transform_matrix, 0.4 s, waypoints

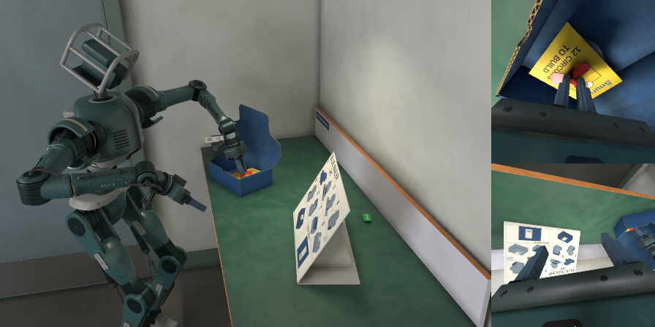R 496 -212 227, 38 59 -71, -85 53 -1, 93. L 428 352 66, 31 -2 -95, 8 100 1, 13. Base. Camera 1160 -1322 944, -36 83 -42, 93 37 -6
right matrix: -0.377 -0.845 0.378 0.496 -0.607 0.534 0.589 -0.212 -0.700 -0.007 -0.714 0.227; gripper: 0.093
left matrix: -0.948 0.078 0.310 0.428 0.076 0.997 -0.018 0.352 -0.310 0.007 -0.951 0.066; gripper: 0.013
base: 0.000 0.000 0.000

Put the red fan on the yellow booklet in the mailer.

right matrix: -0.377 -0.845 0.378 0.496 -0.607 0.534 0.589 -0.212 -0.700 -0.007 -0.715 0.227
left gripper: 0.025
